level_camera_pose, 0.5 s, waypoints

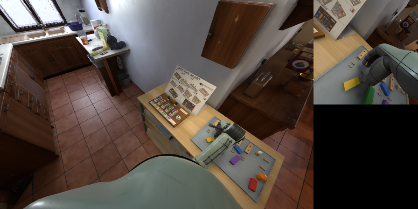R 437 705 340, -1 100 1, 62 0 79, 40, tips 20 26 149, 31 84 150, 8 85 150, -14 48 79. Base. Camera 1614, 0 76 65, 100 0 0
R609676335499600501562500579040t500500500i500500500m500500500r500500500 B500500500

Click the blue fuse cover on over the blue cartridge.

R632678318500600500587500550039t500501500i500501500m500501500r500500501
